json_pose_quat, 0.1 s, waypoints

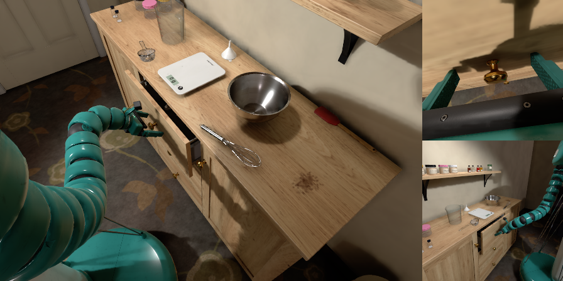R 457 302 89, 73 1 -69, 0 -100 -2, 110. Camera 240 -365 882, 36 47 -80, 80 -60 1
{"arm": {"position": [0.457, 0.302, 0.089], "rotation": [0.008, -0.918, 0.004, -0.396], "gripper": 0.110}}

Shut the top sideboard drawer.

{"arm": {"position": [0.515, 0.301, 0.091], "rotation": [0.012, -0.918, 0.004, -0.396]}}
